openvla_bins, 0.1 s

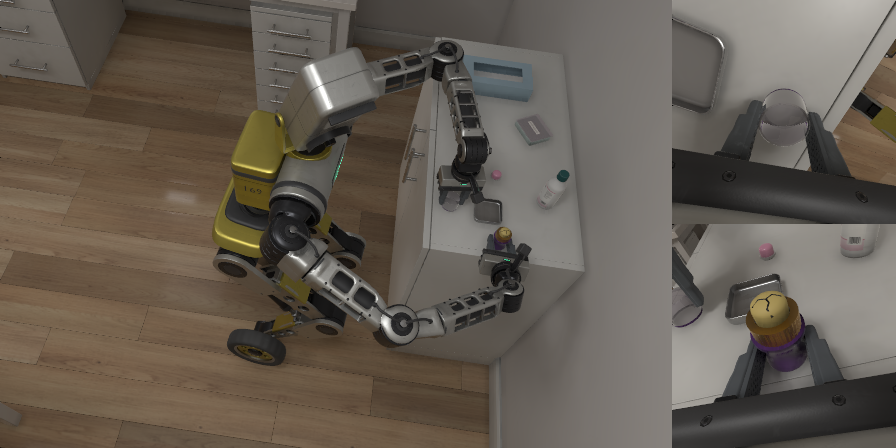R 422 45 1492, 13 -57 81, 98 18 -3, 38. L 307 -65 1535, -7 51 86, -100 -1 -8, 43. Base. Camera 1289, 7 -51 -86

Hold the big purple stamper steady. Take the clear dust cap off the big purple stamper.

128 128 128 128 128 128 1 128 128 129 128 128 128 76 128 128 128
